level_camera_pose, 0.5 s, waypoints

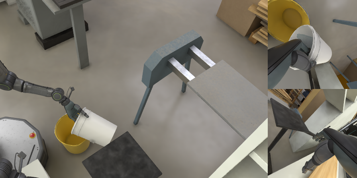R -210 1062 225, 31 93 -22, 93 -34 -14, 114, tips 18 -13 147, 25 124 148, 5 125 149, -15 125 145, -33 123 122. L -219 1634 892, 85 6 -52, 5 -100 -3, 0, tips 18 -47 147, 26 -63 149, 6 -62 149, -15 -61 144, -33 -72 129. Camera 2131, 5 82 57, 100 -6 0
R447766306531593478593466486114t500500500i500500500m500500500r500500500l500500500 L445908473585506448505400497000t500500500i500500500m500500500r500500500l500500500

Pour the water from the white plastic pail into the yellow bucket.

L440905475585490449492400505000t499474488i497521490m500512493r501503499l500501500
